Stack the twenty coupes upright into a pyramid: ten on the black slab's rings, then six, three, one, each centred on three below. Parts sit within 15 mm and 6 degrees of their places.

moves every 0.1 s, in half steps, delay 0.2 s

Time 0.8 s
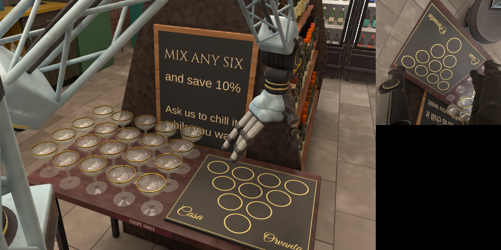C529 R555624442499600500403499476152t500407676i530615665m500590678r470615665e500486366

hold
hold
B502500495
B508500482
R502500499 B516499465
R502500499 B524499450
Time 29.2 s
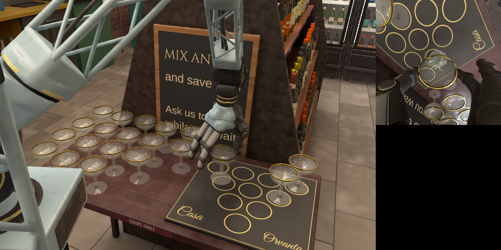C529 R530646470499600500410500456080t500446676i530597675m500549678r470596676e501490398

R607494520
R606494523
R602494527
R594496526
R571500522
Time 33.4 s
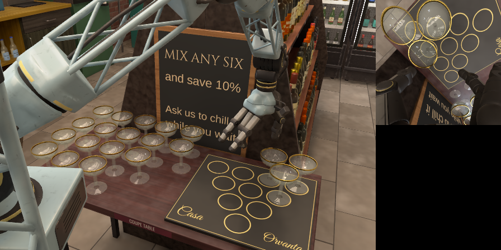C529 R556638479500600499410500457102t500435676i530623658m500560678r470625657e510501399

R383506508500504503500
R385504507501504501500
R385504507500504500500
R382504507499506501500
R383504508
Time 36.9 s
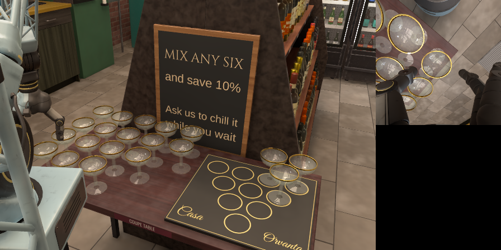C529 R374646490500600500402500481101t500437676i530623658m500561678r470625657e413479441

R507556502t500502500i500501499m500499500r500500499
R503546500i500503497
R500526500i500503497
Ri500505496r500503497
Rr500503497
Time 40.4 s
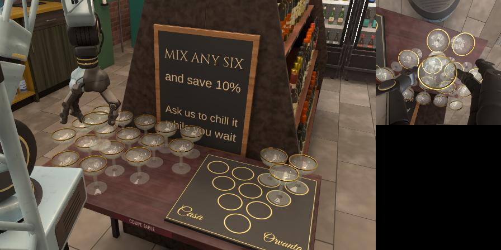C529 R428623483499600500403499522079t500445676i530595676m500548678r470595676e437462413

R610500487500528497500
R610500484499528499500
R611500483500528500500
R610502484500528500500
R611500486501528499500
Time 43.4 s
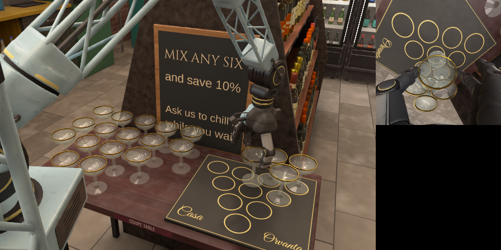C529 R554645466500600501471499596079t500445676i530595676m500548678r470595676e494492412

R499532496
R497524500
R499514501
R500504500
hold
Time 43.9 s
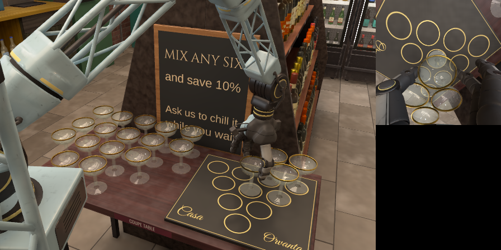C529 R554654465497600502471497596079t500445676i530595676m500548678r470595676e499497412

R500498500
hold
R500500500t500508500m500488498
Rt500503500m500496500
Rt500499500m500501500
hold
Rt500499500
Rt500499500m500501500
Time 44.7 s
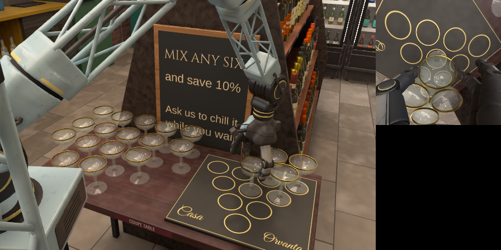C529 R554654465497600502471497596083t500444676i530595676m500550678r470595676e499498412

Rt500496501m500502500
Rt500489501i500510495m500507500r500510495
Rt500486501i500517491m500510500r500519489
Rt500488500i500517490m500511500r500520488
Rt500492499i500516489r500518488
R500496500t500495499i500515488m500501500r500514490
R500482500t500501499
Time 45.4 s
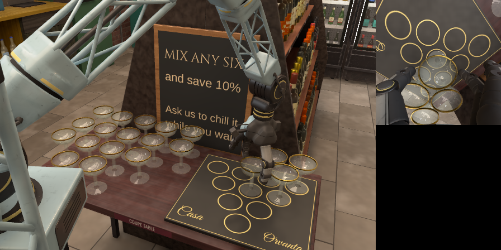C529 R554654465497600502471497596105t500432677i530609668m500560679r470611667e499498412

R499464499t500506499
R494436500t500508500i500503498
R484420501t500503500i500501500m500499500
R453434502t500504501i500498502m500493500r500499500
R421466502499498501500t500501500i500499501m500500499r500501499
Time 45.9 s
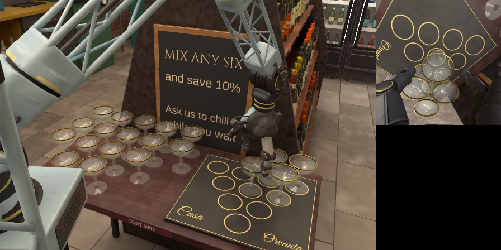C529 R553647465497600502471497596106t500433676i530625657m500561679r470623658e497493410

R399492505497494500500t500502500m500499500
R391502504499494499500t500502500m500503500r500503497
R388504504500494500500m500502500r500505496
R388506504500494500500
R388506504499492501500
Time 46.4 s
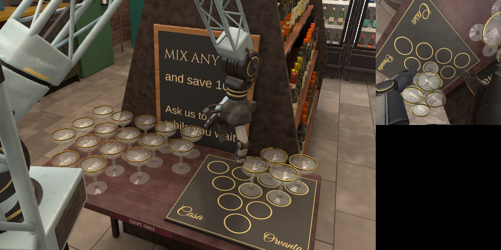C529 R530639466498600502468498595101t500436676i530625657m500560678r470621660e484481410

R386506505499492501500
R388506504500492500500
R388506504500494500500
R388506504499494501500
R388506504497494500500
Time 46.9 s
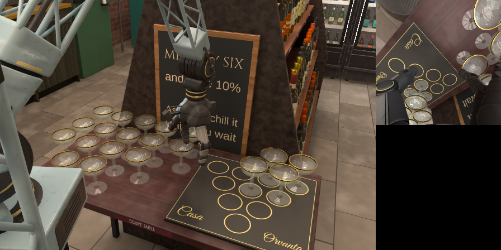C529 R501640467499600501462498592101t500436676i530625657m500561678r470624658e470474413

R388506504499492499500
R386506505500492500500
R388506504500494500500
R388506504499494501500
R386506505499492501500
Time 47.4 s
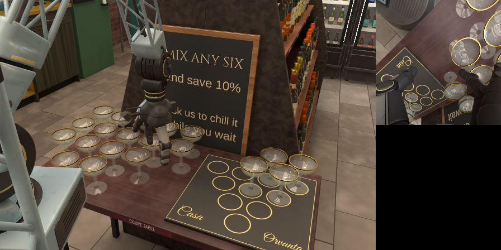C529 R475642468500600501457499590101t500436676i530625657m500561678r470624658e455470418

R388506504500492500500
R388506504500494500500
R388506504500494500500
R389508503500494500500
R398508503500494500500
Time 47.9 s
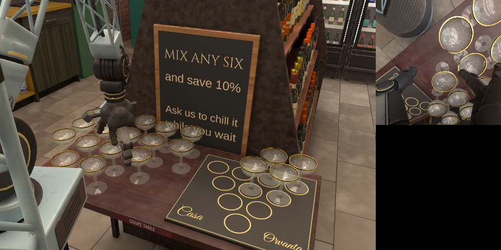C529 R443643469500600500451500587101t500436676i530625657m500561678r470624658e438468423

R422510503
R450512502
R476508500
hold
hold
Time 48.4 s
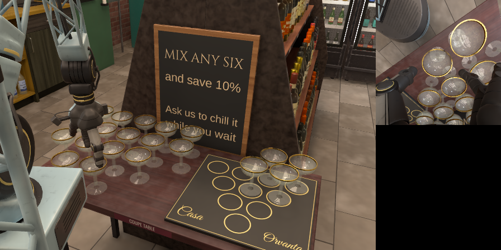C529 R423646470501600500448501586101t500436676i530625657m500561678r470624658e423468427

hold
R504508496t500502500m500498500r500501499
R506520492500498503500m500497500
R505538493t500506500i500496503m500491500r500499501
R503550497t500500499i500500499m500499500r500502498
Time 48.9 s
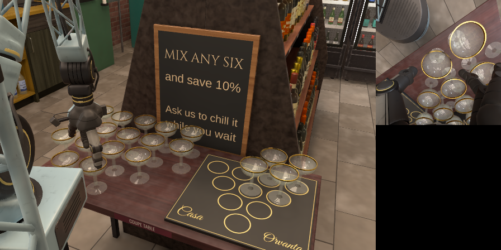C529 R423647469500600500448500586100t500437676i530625657m500560678r470623658e423469428

R499546499t500501500i500501499m500502500
R499532499t500499500
R501514499r500503497
hold
hold
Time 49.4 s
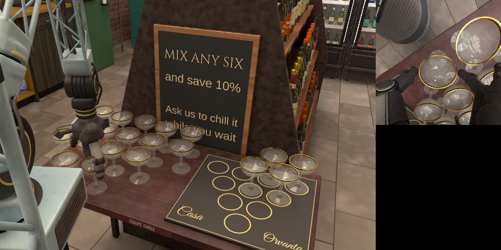C529 R423657468499600500448500585097t500438676i530625657m500559678r470622659e424476437

hold
Rt500504500m500497500r500502498
Rt500508500m500493500
Rt500511500m500490500
Rt500510500m500495500r500503497
Rt500495500m500495500
Rt500496500i500499501m500495500r500503497
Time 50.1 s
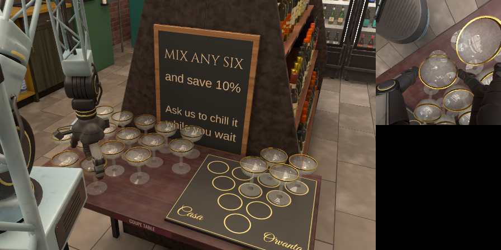C529 R423657468499600500448500585085t500444676i530625657m500553678r470621660e424476437

Rt500501500i500495505m500488499r500500499
Rt500509500i500493506m500483498r500496503
Rt500511500i500493506m500484498r500494505
Rt500513499i500492506m500483498r500494504
R500498500i500492506r500494504
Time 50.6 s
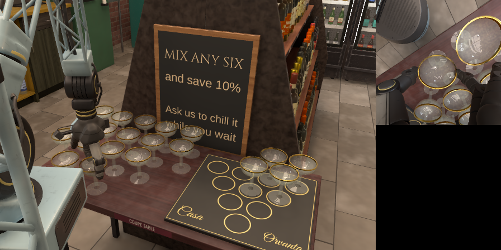C529 R423657468499600500448500585081t500443676i530621660m500548678r470617663e424476437

R501484499i500492506
R506466495t500511499i500492505r500492505
R525452483t500510499i500492505r500492505
R550446469500496500500r500492505
R576456456500492500500i500494503r500494503
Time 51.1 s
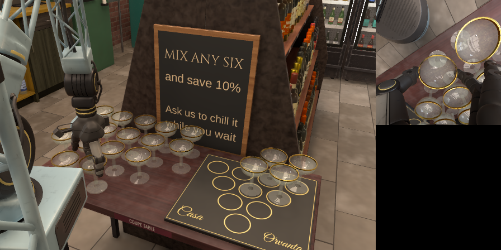C529 R424654468499600500448500585080t500445676i530609669m500548678r470609669e425474434

R590470448499488499500
R596484448499486499500i500495502m500483498r500497501
R596490451499486499500i500495502r500496502
R597494453500486500500i500495502r500495502
R600498456500486500500
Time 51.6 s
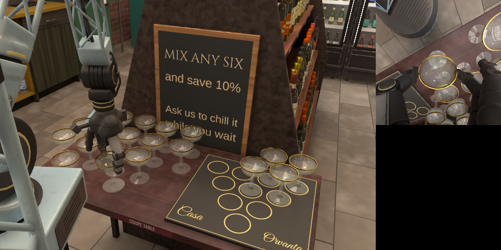C529 R442645457500600500441500581080t500445676i530600674m500548678r470600674e438466420

R601498460499486499500e555502469
R601498463499486499500e550504469
R601496466499486499500
R607496466499486499500
R612496472499486499500
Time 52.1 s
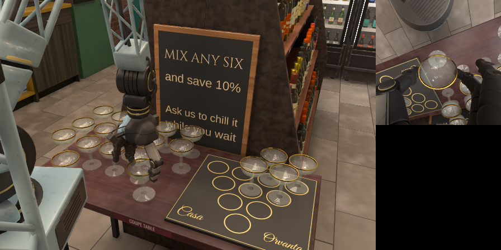C529 R468644446499600500431499572079t500446676i530595676m500548678r470595676e455466410

R610498476499486499500
R611496480501486499500
R610496482501484499500
R611496486500484497500
R611498492499486499500
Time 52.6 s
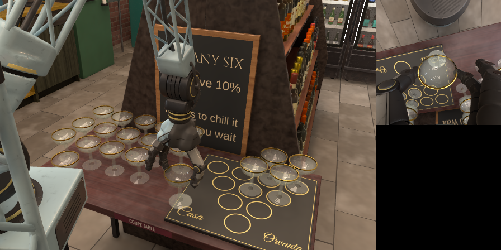C529 R496644439499600500422500562079t500445676i530595676m500548678r470595676e473469399

R612498496499486499500
R613496497501486499500
R612496502501486499500
R612496504500486497500
R609498510499486499500
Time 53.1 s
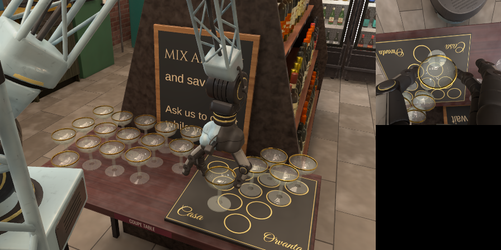C529 R525644437499600500414500550079t500445676i530595676m500548678r470595676e488475390

R604498511499488499500
R584502510501492499500
R558506507
R528506504
R510500502
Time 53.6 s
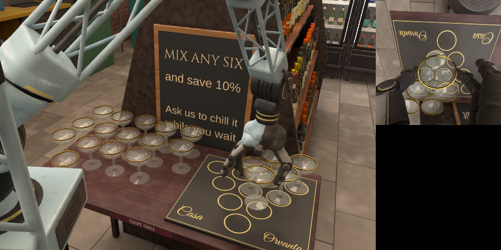C529 R553644439499600500409499540079t500445676i530595676m500548678r470595676e502486385

hold
hold
R499514501501500501500
R500530503504500504500
R501540501
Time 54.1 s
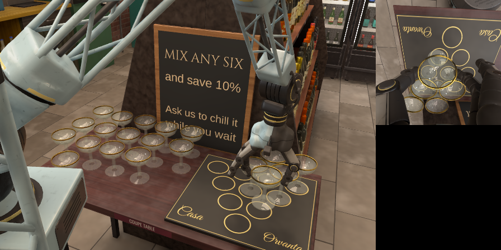C529 R556645439500600500408500540079t500445676i530595676m500548678r470595676e504488385

R501536501
R499524501
R499514499
R500504497
hold
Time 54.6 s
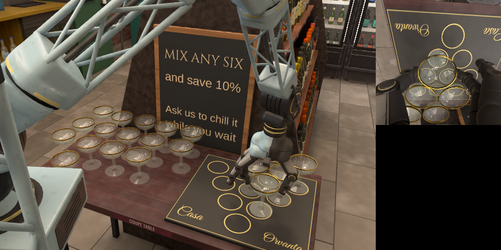C529 R556654440498600502408497540079t500445676i530595676m500548678r470595676e509494386

hold
R499500501t500507500m500488498
Rt500502500m500496500
Rt500499500m500501500
hold
Rm500501500
Rt500499500m500501500
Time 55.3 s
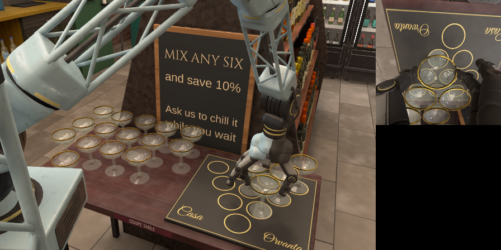C529 R556654440498600502408497540082t500443676i530595676m500549678r470595676e509494386

Rt500497501m500503500
Rt500490501i500510495m500507500r500510495
Rt500486500i500519489m500510500r500517491
Rt500488500i500520488m500511500r500517490
R500498500t500493499i500521485m500506500r500521485
R500484500t500500499
R499464499t500506499
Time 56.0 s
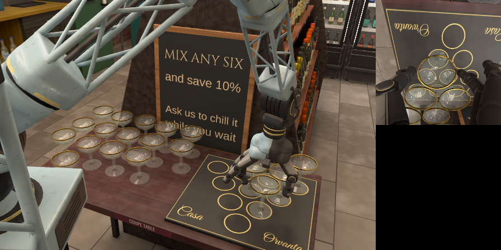C529 R556654440498600502408497540101t500433677i530608669m500557678r470607670e509494386

R499432499t500501500i500502498m500497500
R494410500t500504501i500497502m500492500r500498501
R476414506501500501500t500503500i500501500m500500499r500501499
R450436513500502503500t500504500i500501499m500499500r500501499
R420466519t500504500m500505500r500502498
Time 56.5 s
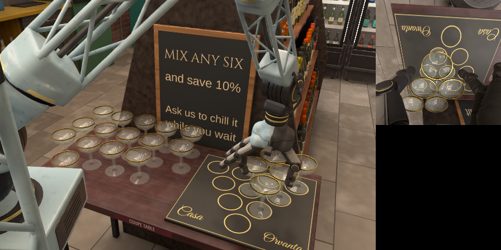C529 R556642440498600502408498540103t500432676i530623658m500558678r470623658e504486382

R400488526500502500500t500502500m500503500
R388500525500504500500
R390502524
R391504525499504501500
R391508526499504501500
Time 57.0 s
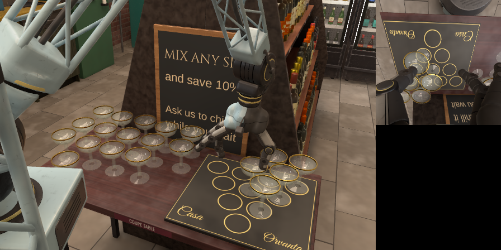C529 R535633445498600502409497542101t500436676i530624657m500561678r470624657e490475385

R388510525499504501500
R390510524500504500500
R391508525
R390508524499502501500
R390508524499504501500
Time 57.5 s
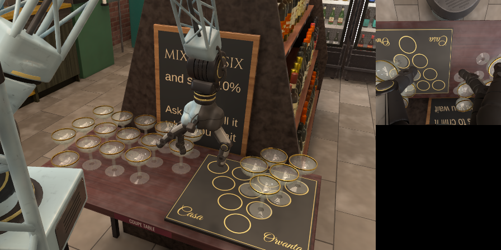C529 R507635451499600502411498546101t500436676i530624657m500561678r470624657e477469394

R390508524
R390508527500504500500
R390508527
R388510525499504501500
R390510524
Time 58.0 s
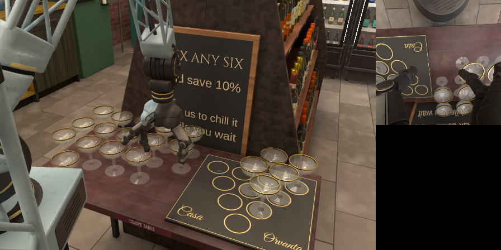C529 R481637457499600501412499548101t500436676i530624657m500561678r470624657e463466404

R391508525501502501500
R391508526501504501500
R390508524500504500500
R390510524
R388508525500502500500
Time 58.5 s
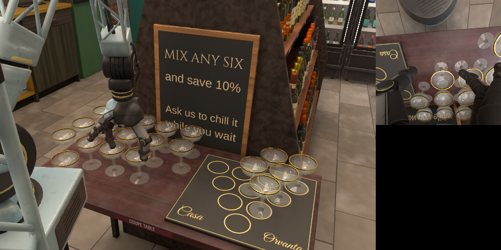C529 R450640464499600501414499552101t500436676i530624657m500561678r470624657e447465414

R388508525499504501500
R390508527499504501500
R391508526501504501500
R394508523
R400510520500502500500
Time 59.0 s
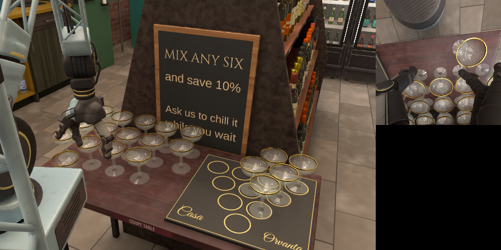C529 R421642471500600500416500554101t500436676i530624657m500561678r470624657e429467424

R423514516
R450514513
R478508506
hold
hold
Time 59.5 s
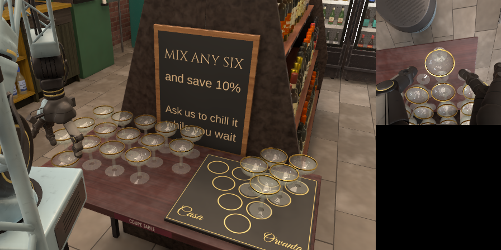C529 R399645476501600500417501556101t500436676i530624657m500561678r470624657e414470430

hold
hold
R502526496t500502500m500498500
R502552493t500503500i500499501m500496500r500500501
R502560496t500506500i500496504m500491500r500498502
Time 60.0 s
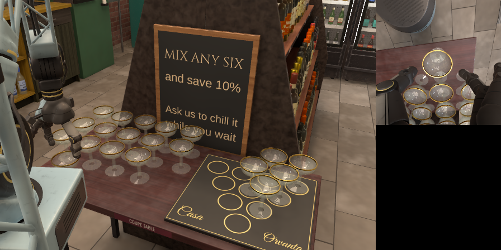C529 R398645476500600500417500556101t500436676i530624657m500561678r470624657e414471430

R500548500t500500499i500501500m500499500r500500501
R501526499501500501500t500500499m500502500
R500508500t500499500
hold
hold
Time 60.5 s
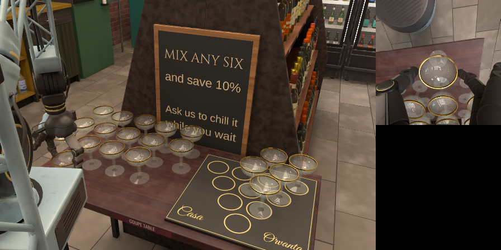C529 R398657475500600500417500556095t500439676i530624658m500557678r470624657e412478439

Rt500503500m500498500
R500500500t500506500m500495500
Rt500509500m500491500
Rt500510500m500490500
Rt500501500i500501499m500496500r500499501
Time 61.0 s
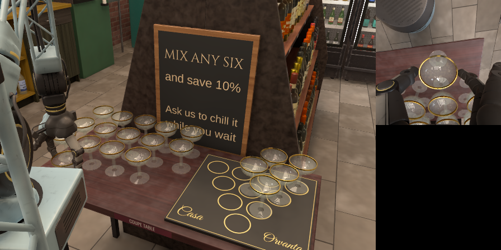C529 R398657475499600500417499556093t500441676i530623658m500557678r470625657e412478439

Rt500504500i500498502m500491499r500495504
Rt500508499i500494505m500484498r500493506
Rt500510499i500491507m500484498r500493506
R500498500t500514499i500491507m500481498r500492506
R501482499i500494504r500492506
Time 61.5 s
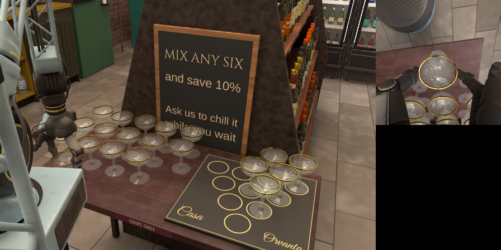C529 R398657475499600500417499556080t500446676i530620661m500549678r470621660e412478439

R507466496t500512499i500497502m500482498r500492506
R528454483500502500500r500492505
R553454469500506500500m500482498r500492505
R579468456500512500500
R593482448500514500500i500502498r500494503
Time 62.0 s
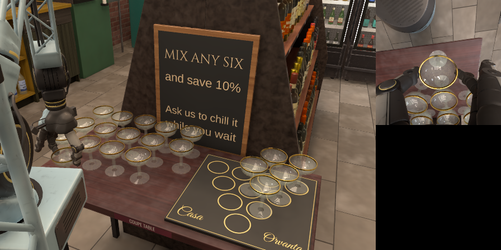C529 R400652474499600500417499556079t500447676i530606672m500550678r470609669e414474435

R602492449499516499500
R604492452499518499500t500511499m500483498r500495502
R606492456499518499500r500495502
R607494457500518500500
R607494460500518500500r500496502
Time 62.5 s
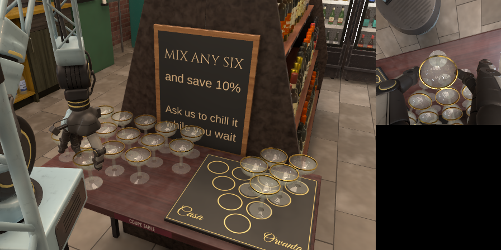C529 R421647463500600501424499565079t500448676i530603674m500550678r470601674e428467425

R610492463499518499500
R609490469499516499500
R610492473499516499500
R612494475499518499500
R613494479499518499500
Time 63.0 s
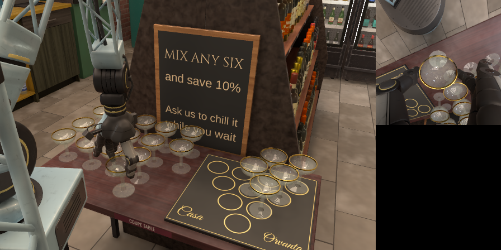C529 R452645452499600501436499577079t500448676i530602674m500550678r470595676e447466416

R611494483499516499500
R613494487500516500500
R614494492500518500500
R614494495500518497500
R613496497500518497500
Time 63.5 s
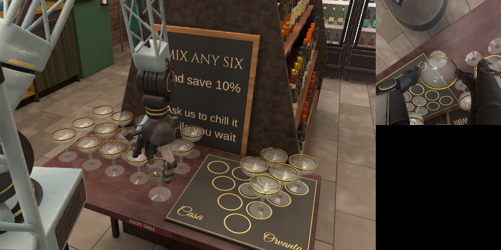C529 R481644447499600500449500586079t500448676i530602674m500550678r470594677e464468407

R612494502499518499500
R614494504500518500500
R613494509501516499500
R610496511500514497500
R601496514500512497500
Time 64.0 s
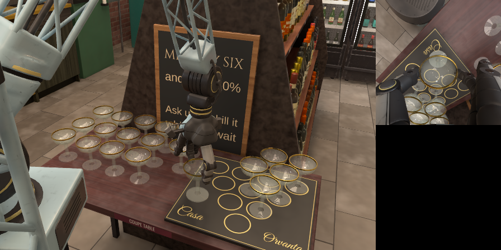C529 R510643446499600500464500593079t500448676i530602674m500550678r470594677e477473402

R577502514
R551504508
R522504504
hold
R497498500500502500500
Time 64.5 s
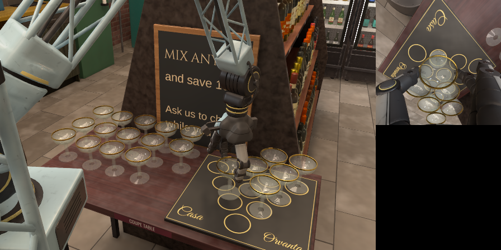C529 R533644449500600500472500596079t500448676i530602674m500550678r470594677e488480401

hold
R500498500500500500500
R500500500
R500514500503500500500
R501530499
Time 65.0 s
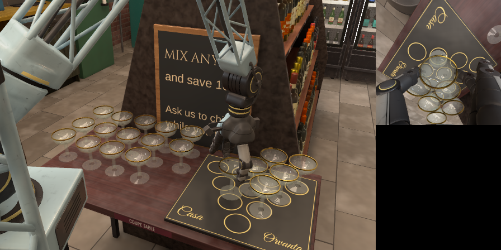C529 R534644449500600500472500596079t500448676i530602674m500550678r470594677e488480401

R501538499503500500500
R500536500
R500526500
R500514500
R500504500
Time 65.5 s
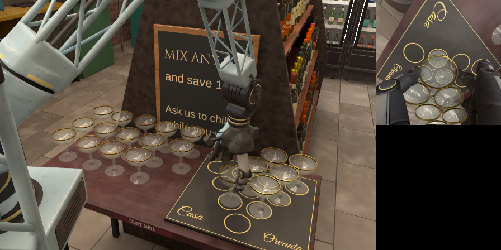C529 R534653449500600502472498596079t500448676i530602674m500550678r470594677e492485403

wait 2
R499500499t500508500i500505497m500487499
Rt500503500i500502499m500496500
Rt500499500i500501500m500501500
R500502500
Rt500499500
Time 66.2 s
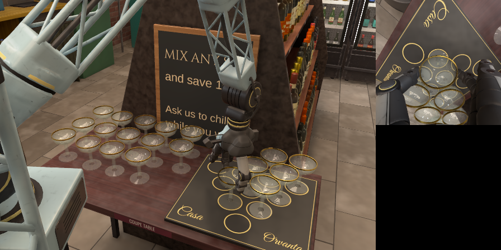C529 R534654449500600502472498596080t500447676i530603673m500550678r470594677e493486404

Rt500499500i500498501m500501500
Rt500497500i500503499m500502500r500506497
Rt500493500i500510494m500507500r500514493
Rt500492500i500516489m500508500r500519489
R500498500i500511492m500506500r500518489
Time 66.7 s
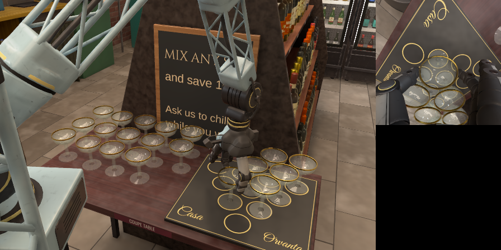C529 R534654449500600502472498596085t500445676i530604673m500553678r470597675e493486404

Ri500506495r500515489
Ri500506495r500511491
R500492500t500498500i500509493m500501500
R500476500
R497452500r500503497
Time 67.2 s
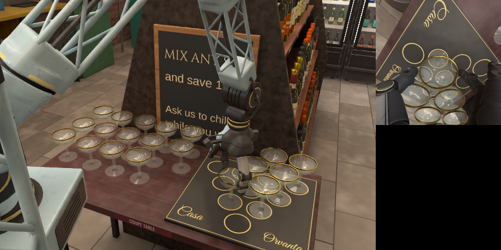C529 R534654449500600502472498596099t500438676i530618663m500560678r470619662e493486404

R491426502r500505496
R473424511i500502498
R445448525
R419478538r500504496
R403494545499498501500
